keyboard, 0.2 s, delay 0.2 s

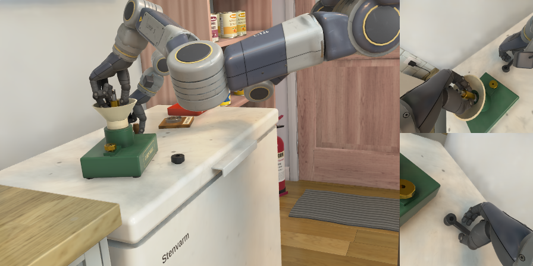R -230 339 1235, 0 100 0, -100 0 9, 27, tips 15 26 124, 24 67 125, 6 67 125, -10 40 62, -22 40 56. L -222 207 1025, 0 100 0, 92 0 -38, 16, tips 15 -30 124, 24 -60 125, 6 -62 125, -10 -40 67, -22 -39 60. Base. Camera 1208, -2 27 96, 100 8 0

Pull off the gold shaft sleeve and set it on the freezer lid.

R> d6 r20 s12 q1 j4 ring 0 0 1 little 0 0 1 L> a1 r3 s1 x16 thumb 0 -3 -1 index 0 1 0 middle 0 1 -1 ring 0 0 -2 little 0 0 -2
